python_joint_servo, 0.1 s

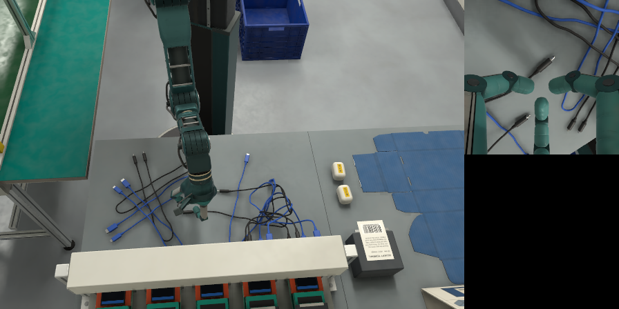R joints -33 14 110 0 -88 163, 438 201 62, 6 -19 -98, -69 -72 10, 21, tips 0 -19 136, 16 9 136, -16 9 136. Torso joints 646. Base. Camera 838 427 1086, -50 -15 -85, -35 94 4
arm.servo_j([-0.577, 0.247, 1.918, -0.001, -1.544, 2.847])
arm.gripper.move(0.021)
arm.move_thumb(0.000, -0.019, 0.136)
arm.move_index(0.016, 0.009, 0.136)
arm.move_middle(-0.016, 0.009, 0.136)
torso.move(0.646)
base.move(0.000, 0.000, 0.000)

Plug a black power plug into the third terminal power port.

arm.servo_j([-0.618, 0.244, 1.884, -0.067, -1.526, 2.816])
arm.move_thumb(0.000, -0.019, 0.137)
arm.move_index(0.017, 0.009, 0.137)
arm.move_middle(-0.017, 0.009, 0.136)
